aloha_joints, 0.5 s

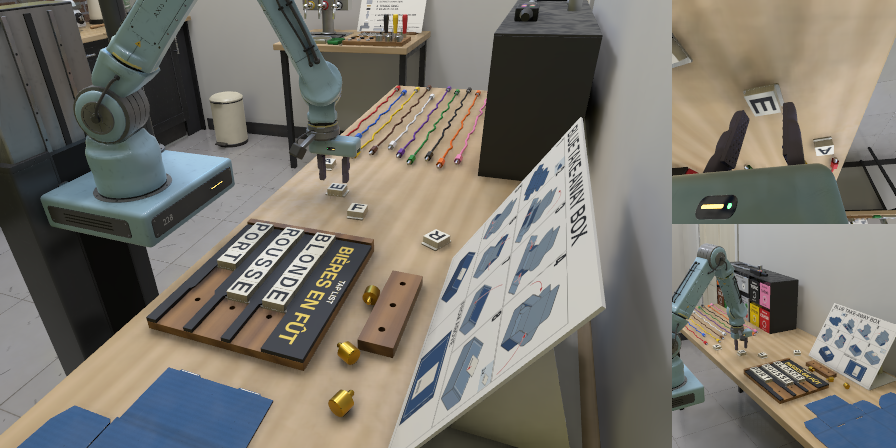R joints -16 35 7 121 -18 29 -68, 463 157 44, 0 0 -100, -100 -3 0, 42. Torso joints 512. Base. Camera 868 -736 473, -34 80 -49, 93 38 -4
[-0.274, 0.610, 0.128, 2.105, -0.308, 0.509, -1.189, 0.58, 0.512, 0.000, 0.000, 0.000]

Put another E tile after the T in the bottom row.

[-0.277, 0.643, 0.124, 2.095, -0.311, 0.480, -1.183, 0.57, 0.512, 0.000, 0.000, 0.000]
